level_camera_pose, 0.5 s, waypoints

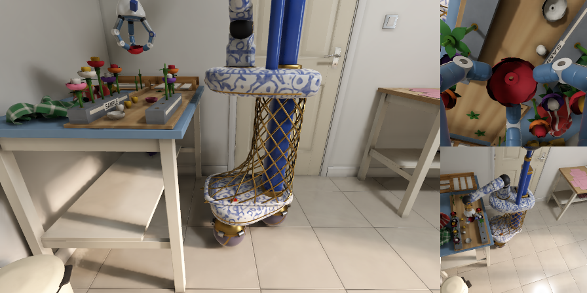R -291 -16 809, -1 100 -1, -100 -1 6, 48, tips 0 -34 136, 27 15 133, -26 15 133. Base. Camera 1015, 0 39 92, 100 -1 0
R427496452499600499400499506048t500500500i500500500m500500500 B500500500

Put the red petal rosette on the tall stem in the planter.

R446486458500600499401500485033t500504499i494496497m504498498
